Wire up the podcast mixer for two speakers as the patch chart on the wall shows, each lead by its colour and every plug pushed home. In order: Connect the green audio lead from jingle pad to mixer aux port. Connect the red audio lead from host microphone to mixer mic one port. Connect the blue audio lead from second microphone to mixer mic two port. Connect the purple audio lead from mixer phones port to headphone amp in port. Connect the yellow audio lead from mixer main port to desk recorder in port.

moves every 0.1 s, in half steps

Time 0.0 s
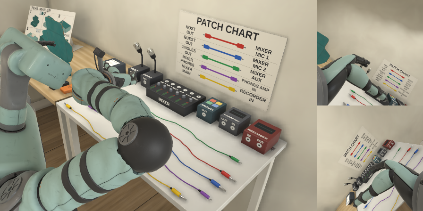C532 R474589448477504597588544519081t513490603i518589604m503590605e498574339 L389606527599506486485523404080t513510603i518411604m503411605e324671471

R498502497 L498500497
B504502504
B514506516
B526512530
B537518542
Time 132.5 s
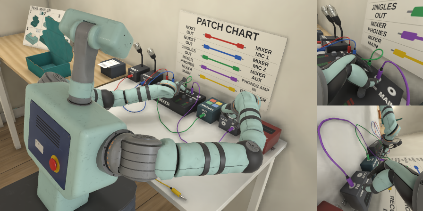C532 R584666499538585537430500572010t512523605i513555605m505537562e563629394 L543671568581553526531500405011t513477604i512443605m506463560e442658514

L462492482500520500500t500499500
L466494484500518500500t500499500m500500502
L478498489500512500500i500501500
hold
hold
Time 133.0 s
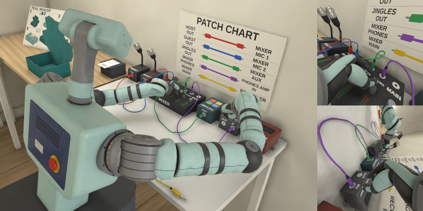C532 R584666499538585537430500572010t512523605i513555605m505537562e563629394 L538670566583553518521500402010t513477604i513444605m506464562e432660518

L497500495
R495498496t500498499i500502500 L493498495t500504500i500497500
R490492490500506500500t500496499i500504500 L478484494499506503500
R481484483499514498500e498490513 L461468492501512506500t500503500
R475474475499520498500i500502500e503480501 L443452488503520510500e462466535
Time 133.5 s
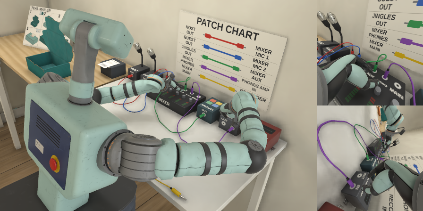C532 R582664497540585534435500576015t512520604i513559605m505537562e564626392 L532665564582555513515502401015t513480604i513442605m506463562e427659520

R470468471499524498500 L429438487502526512500e445454542
R469470469500526500500 L423434485502528515500e442448539
R469470469500526500500 L423434485503528514500e443442534
R472476463500526500500 L423434485503528514500
R477478458500526500500 L422436486502528515500
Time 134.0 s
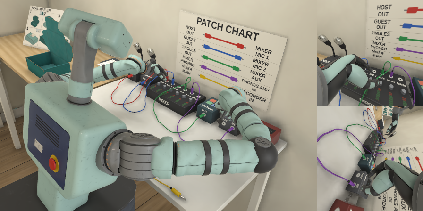C532 R575656488548584523456501590015t512520604i513559605m505537562e566616382 L512648560575566495489506401015t513480604i513441605m506463562e404645530

R481484453500526500500 L418448484503528517500
R486490450500526500500 L416460485506526519500
R490496449500526500500 L429476487509520525500
R493498447498526501500 L444490490513512527500
R498502444498526501500 L449502491515508531500
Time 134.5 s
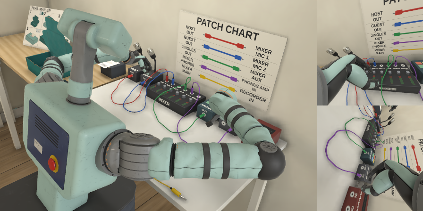C532 R573654474553584510480501598015t512520604i513559605m505537562e566612372 L493641557557581490470510405015t513480604i513441605m506463562e386628532

R501506440500526500500 L451510491515506531500
R502504437500526500500 L450514489517506530500
R502504437497526499500 L448518488517506530500
R500506438497526499500 L449520490517506530500
R502506437500526500500 L449522490515506531500
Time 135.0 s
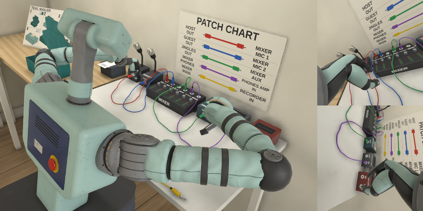C532 R574655458554584498502501600015t512520604i513559605m505537562e564609361 L481646555534594500462514409015t513480604i513441605m506463562e379619530

R503506436500528500500 L449524490516506532500
R502504437499528498500 L449522490518506531500
R502504437499526498500 L449522490517506530500
R502506437498526501500 L449522490517506530500
R503506439498526501500 L449522490517506530500
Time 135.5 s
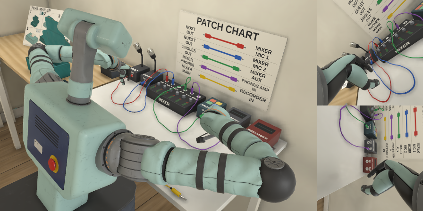C532 R575656439552584483530501595015t512520604i513559605m505537562e561606351 L465653552503599516450516415015t513480604i513441605m506463562e374613528

R504504441500526500500 L450522489514506529500
R501504449499522498500 L458520491512504525500
R501504461499516498500 L467514493510502517500
R500502479500508500500 L480508497505502509500
L493502499502500503500
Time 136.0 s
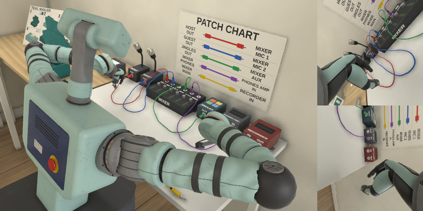C532 R576657429550583476543500590015t512520604i513559605m505537562e558603344 L457657551487596525445514418015t513480604i513441605m506463562e371610526

hold
L496500497
hold
B495504500
B486512500
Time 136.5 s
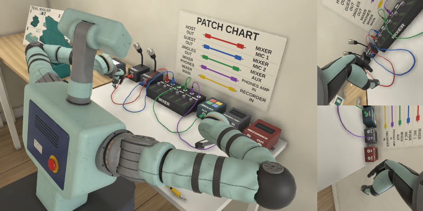C532 R576658429549583476543501590015t512520604i513559605m505537562e557603344 L456657551486596525445513417015t513480604i513441605m506463562e371611526

R491496496 B477520499
B468528499
B462534500
B457538500
B454540499
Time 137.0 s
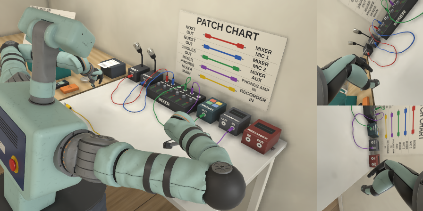C532 R551657427550583476543500590015t512520604i513559605m505537562e532603343 L431657549486596525445514418015t513480604i513441605m506463562e347610525

B453540499
B455539499
B454536499
B462531500
B473524500
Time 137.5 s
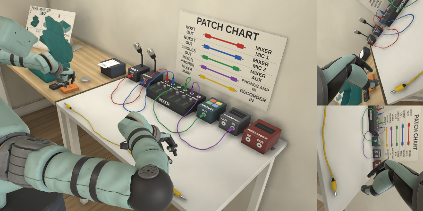C532 R516656424550583476544500590015t512520604i513559605m505537562e503605343 L397656547487596525445514418015t513480604i513441605m506463562e318614525

L513508507 B483516499
B493508500
hold
L502498495
hold
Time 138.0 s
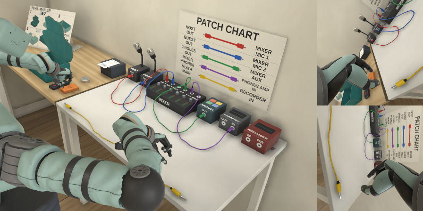C532 R514657425549583475544501590015t512520604i513559605m505537562e496605343 L395657548487596525445514418015t513480604i513441605m506463562e312615525

hold
hold
hold
hold
R512530489500512500500 L501530497505506513500
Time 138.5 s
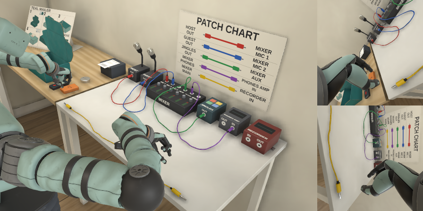C532 R514657425549583475545500589015t512520604i513559605m505537562e496605343 L394657548486596526444514418015t513480604i513441605m506463562e312615525

R523558480500524500500 L503558496507512526500
R527568478500530500500 L503570498509514529500
R526568476500530500500 L503570498510516531500
R523568476499528498500 L502568495510516531500
R521562477499526498500 L500562496508514527500
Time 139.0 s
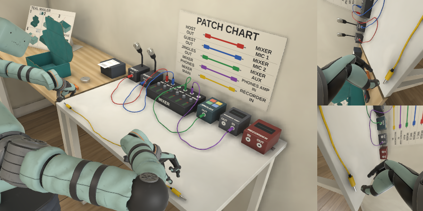C532 R520674419541583463566501575015t512520604i513559605m505537562e499614347 L395674548466587536432503427015t513480604i513441605m506463562e320628528

R513538486502516499500 L499540498505508518500
R503512496502506499500 L499514498
hold
hold
hold
R499502498
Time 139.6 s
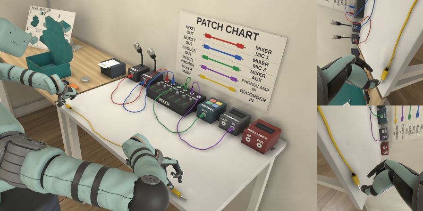C532 R522679417539583461571500570015t512520604i513559605m505537562e499617348 L395679547460583539429500429015t513480604i513441605m506463562e322632528

L498504501
R499502498
R499502498
hold
hold
R499520498500498500500 L499520498
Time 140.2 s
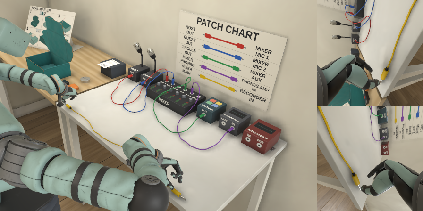C532 R522679417539583461571500570015t512520604i513559605m505537562e499617348 L394679548460583539429500429015t513480604i513441605m506463562e322632528

R497538499 L499538498
R497536499 L499536498
R497528499 L499528498502502499500
R499524498 L498524497
R499522498 L499522498
